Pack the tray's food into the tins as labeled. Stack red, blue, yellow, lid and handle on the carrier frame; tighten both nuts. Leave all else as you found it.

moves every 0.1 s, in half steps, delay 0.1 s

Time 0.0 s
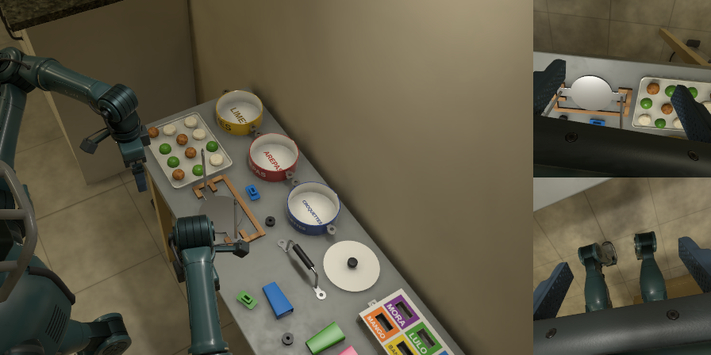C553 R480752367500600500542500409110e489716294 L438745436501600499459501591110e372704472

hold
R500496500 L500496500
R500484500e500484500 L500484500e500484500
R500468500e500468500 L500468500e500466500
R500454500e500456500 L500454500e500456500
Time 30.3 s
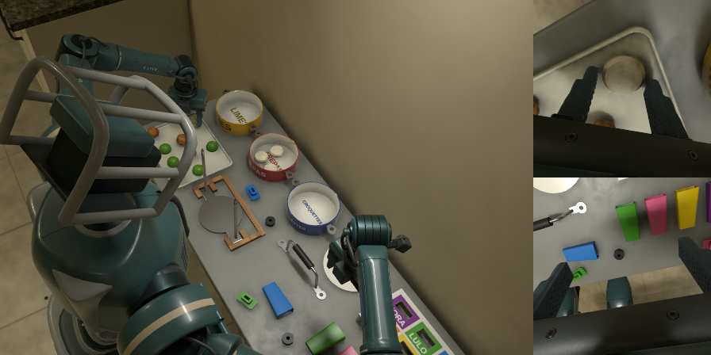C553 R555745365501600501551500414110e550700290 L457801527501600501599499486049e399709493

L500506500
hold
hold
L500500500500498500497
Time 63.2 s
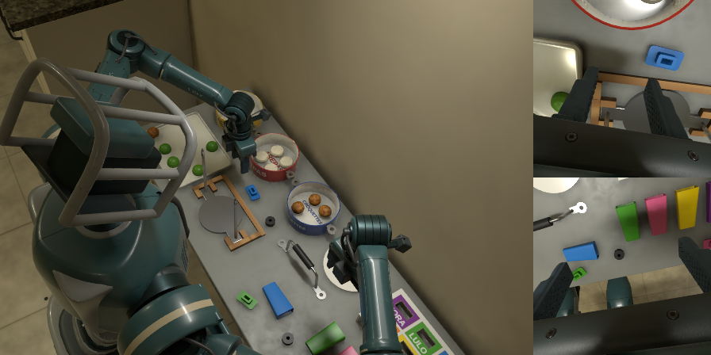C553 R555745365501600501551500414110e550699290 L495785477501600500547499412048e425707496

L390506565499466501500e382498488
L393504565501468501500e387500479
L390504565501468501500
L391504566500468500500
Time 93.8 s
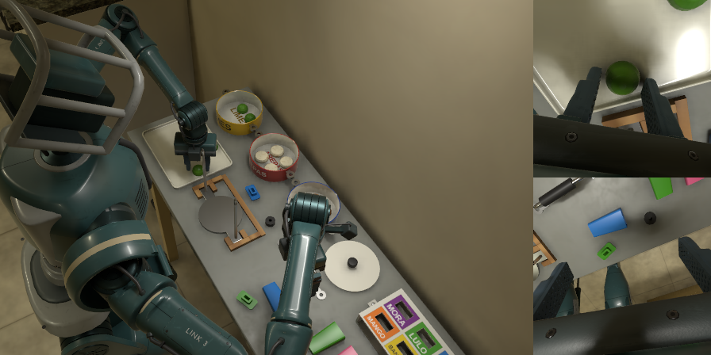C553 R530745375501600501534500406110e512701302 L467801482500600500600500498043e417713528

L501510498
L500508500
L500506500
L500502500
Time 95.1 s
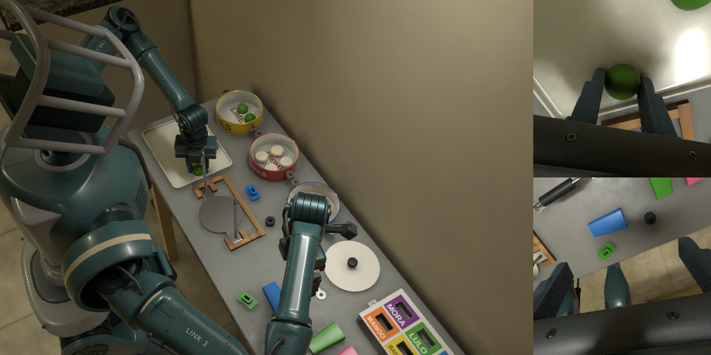C553 R530745375501600501534500406110e512701303 L467803482500600500600500498034e418714528

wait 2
L500480503500500500497
L504460505500502500496
L511444518500504500500
L521440538500508500500e481464506
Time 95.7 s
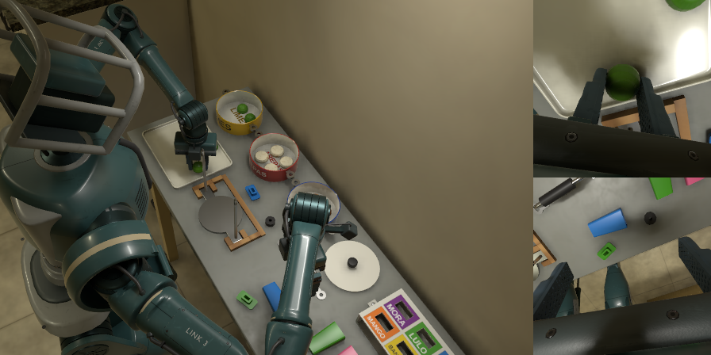C553 R530745375501600501534500406110e512701303 L468799482500600500600500498032e416713529

L540452570500510500500
L554466598500512500500
L562478611500514500500
L565478613500514500500
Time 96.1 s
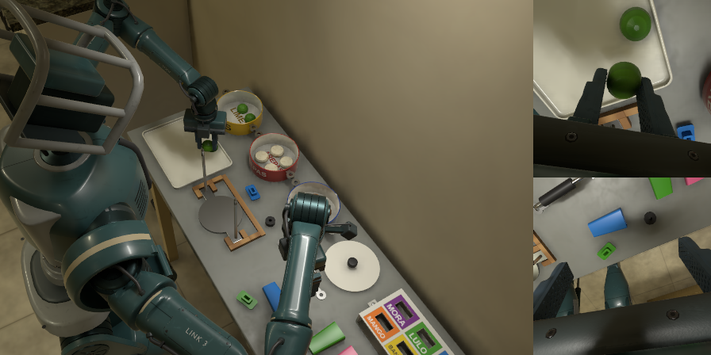C553 R530745375501600501534500406110e512701302 L475789496500600500600500491032e413707529

L565480611500514500500
L561486605500514500500
L546508582501512498500
L531532558503508500500e536508492
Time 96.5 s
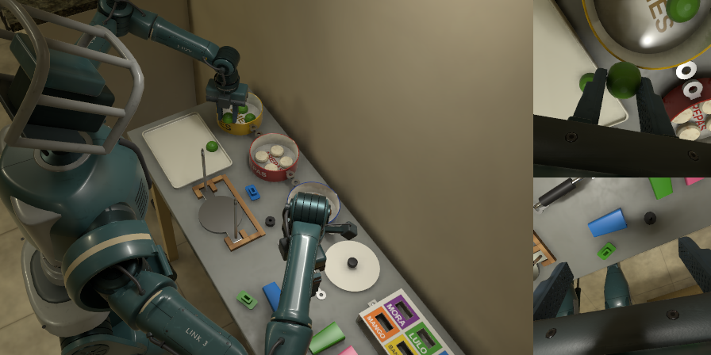C553 R530745375501600501534500406110e512701302 L489784519500600499598499481032e417706529

L517554530e529518491
L508564513e518526493
L500556503e514528495
L500540500e508516496
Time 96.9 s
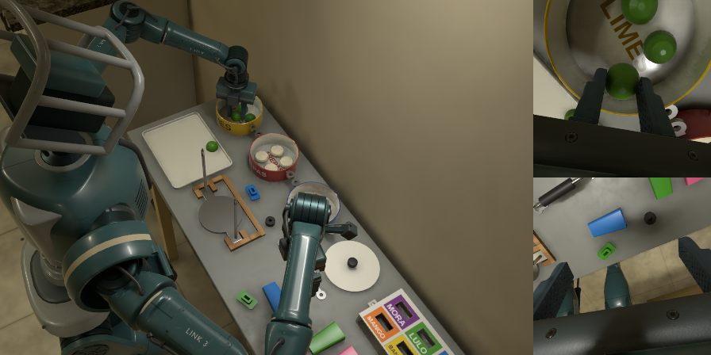C553 R530745375501600501534500406110e512701302 L493794527500600500598500478032e423710527

L498526499
L498518499
hold
hold
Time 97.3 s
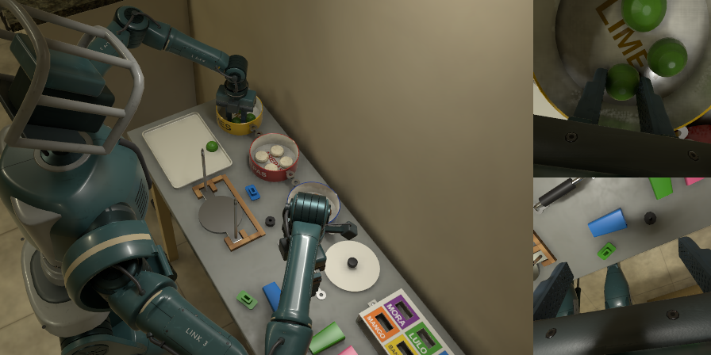C553 R530745375501600501534500406110e512701303 L493800527500600500598500478032e424713526

L501500498
hold
L500500500498502499511
hold
L500500500500500500500
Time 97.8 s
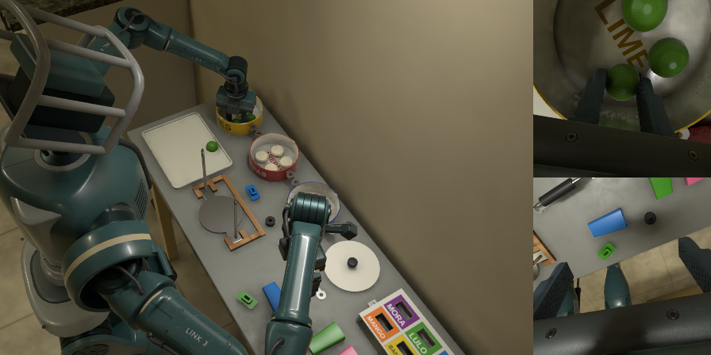C553 R530745375501600501534500406110e512701303 L493801527501600500597499477036e424713526

hold
L500498500
L500482500
L500464500
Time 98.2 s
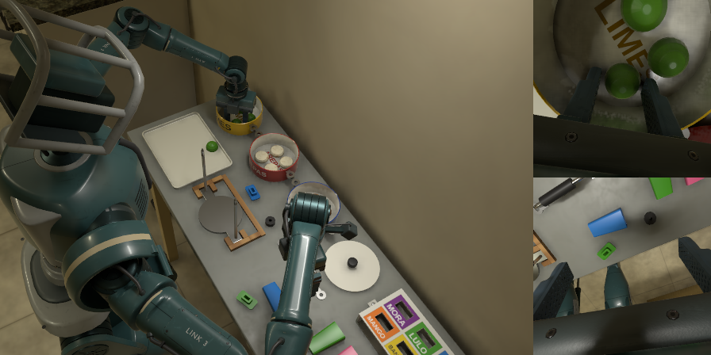C553 R530745375501600501534500406110e512701303 L493801527501600500597499477043e424713526

L497440498500508500500
L493426492500520500503
L482438477500538500500
L470464460499556502500
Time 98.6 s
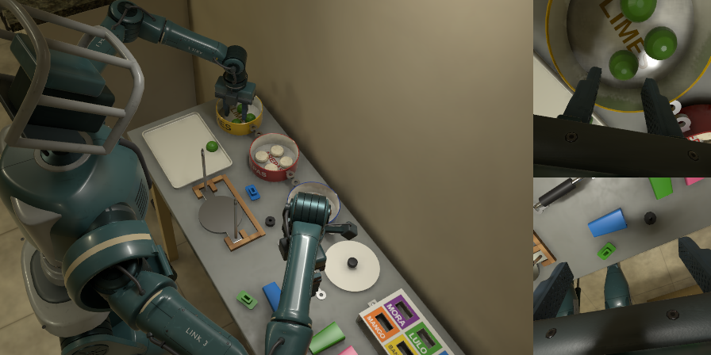C553 R530745375501600501534500406110e512701303 L492790527501600500596499471045e421708528

L458492446499564502500
L454506438500568500500e468494509
L449518435500568500500e471498506
L454522438500564500500e479504504
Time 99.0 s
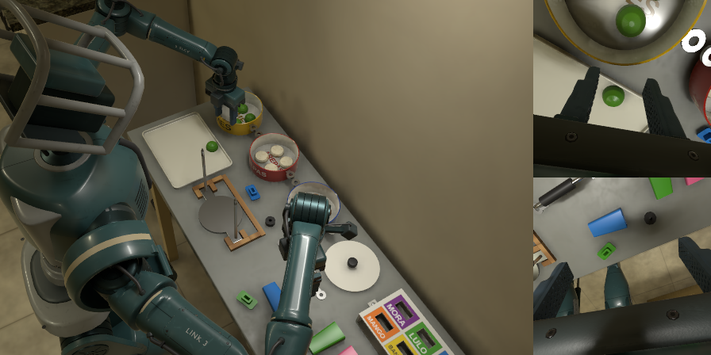C553 R530745375501600501534500406110e512700303 L484786516501600500574500432046e414706529

L461536451499554502500e489510502
L474544468499540502500
L486544482500522500500
L496534492
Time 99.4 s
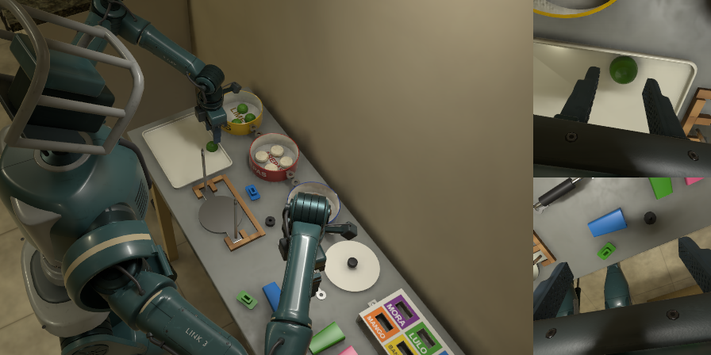C553 R530745375501600501534500406110e512701302 L476793506500600500542500409046e411708530

L498518499
hold
L500500500
L500500500
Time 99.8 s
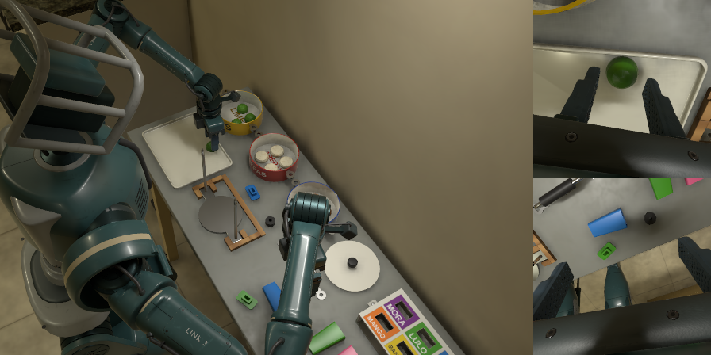C553 R530745375501600501534500406110e512701303 L476797505501600500539500408046e412710530

hold
L500504500
L500508500
L500510500
L500510500
L500510500
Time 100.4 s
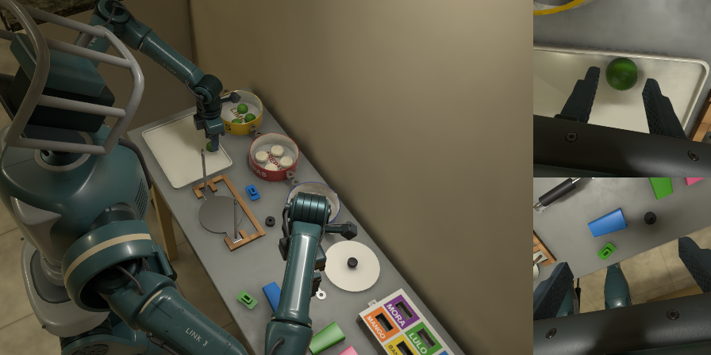C553 R530745375501600501534500406110e512701303 L476799505501600500539500408046e412710529

L500510500
L500510500
L500510500
L500510500
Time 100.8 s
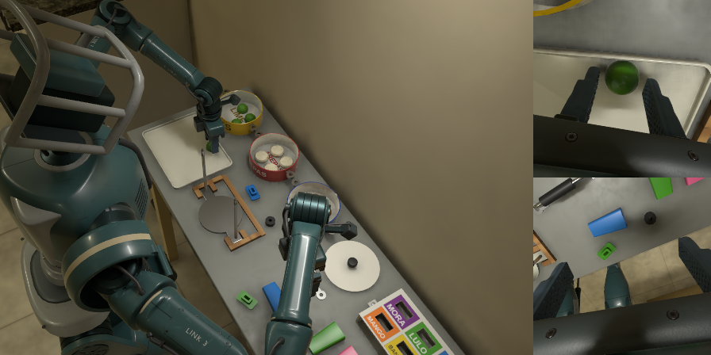C553 R530745375501600501534500406110e512701303 L476801505501600500539500408046e413711529

L500510500
hold
hold
L502500501500500500497
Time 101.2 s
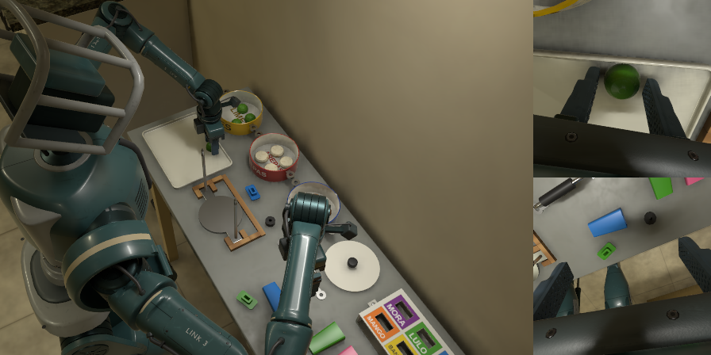C553 R530745375501600501534500406110e512701303 L475803505501600500539500408046e413712529

L502500501500500500496
L500500500
L500500500500500500497
hold
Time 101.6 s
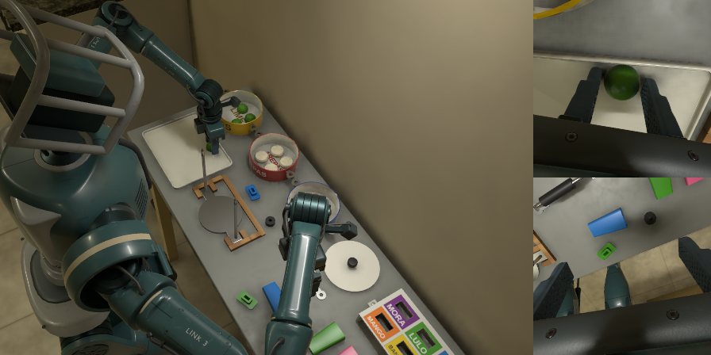C553 R530745375501600501534500406110e512701302 L476803505501600500539500408042e413712529

L500500500500500500497
hold
L500500500500500500497
hold
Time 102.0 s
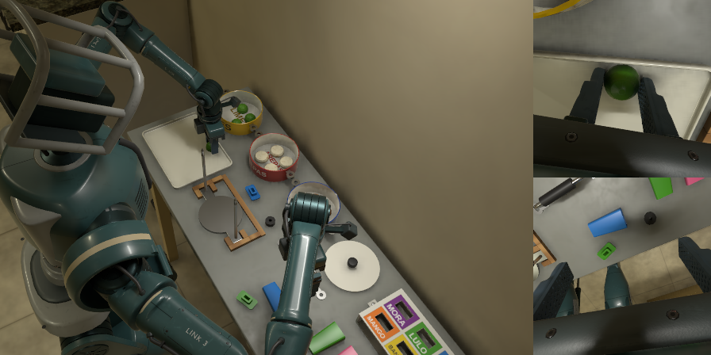C553 R530745375501600501534500406110e512701302 L476803505500600500539500408036e413712529

hold
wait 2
L500480500500500500497
L499456502500502500496
L503432510500508500500
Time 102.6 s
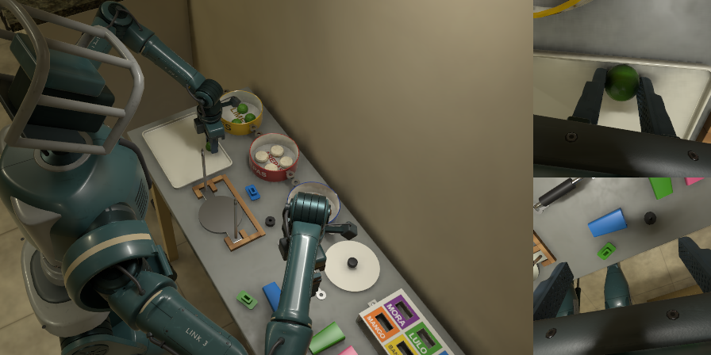C553 R530745375501600501534500406110e512701302 L476801505500600500539500408032e413711529

L508422523500518500500
L519436554500536500500
L530462587499548502500e501480498
L538480610499556502500
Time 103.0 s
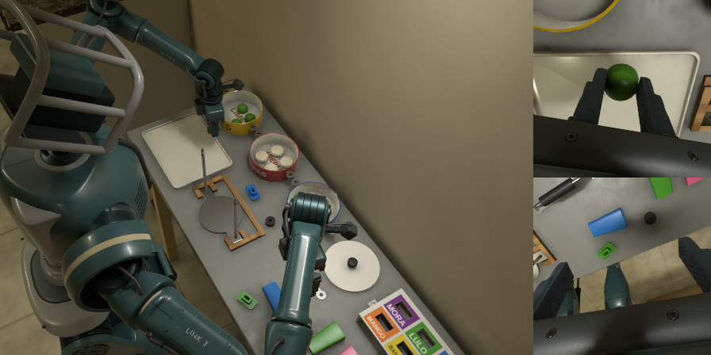C553 R530745375501600501534500406110e512701303 L478787511501600500525500403032e409706530

L541488615500558500500
L532510594502550501500
L524532568503538500500
L513556537501522498500
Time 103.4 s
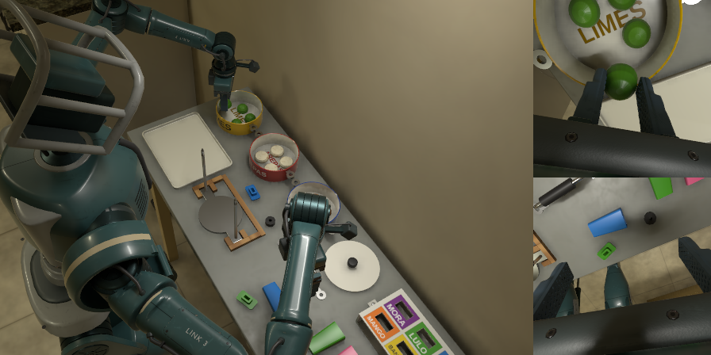C553 R530745375501600501534500406110e512701303 L485785533500600500487500401032e414706529

L505566514
L500558503
L500542500
L500526500
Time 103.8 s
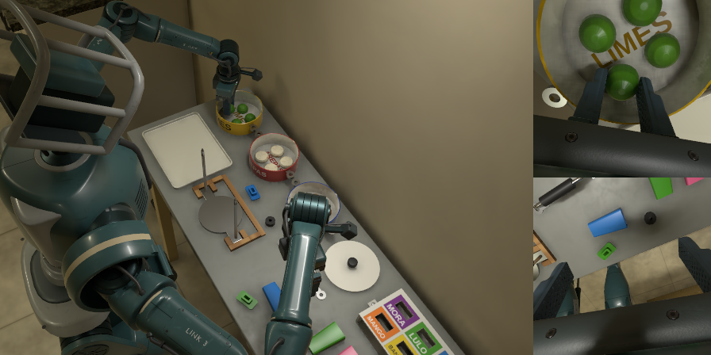C553 R530745375501600501534500406110e512701302 L487797538501600500478500403032e418711528

L500518500
L500510500
hold
hold
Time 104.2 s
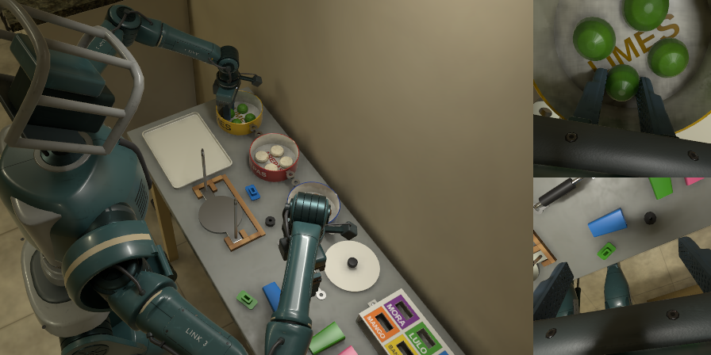C553 R530745375501600501534500406110e512701303 L487801538501600500478500403032e419713528

L500498500500500500511
hold
L500500500
hold
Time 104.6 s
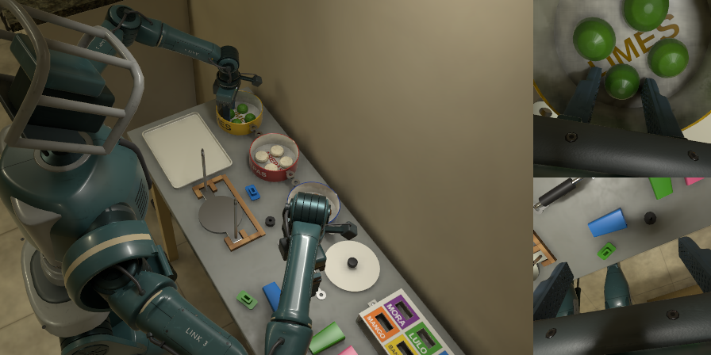C553 R530745375501600501534500406110e512701303 L487801538501600500478500403043e419713528

L500498500
L500484500
L500464500500502500500
L501440496500506500500
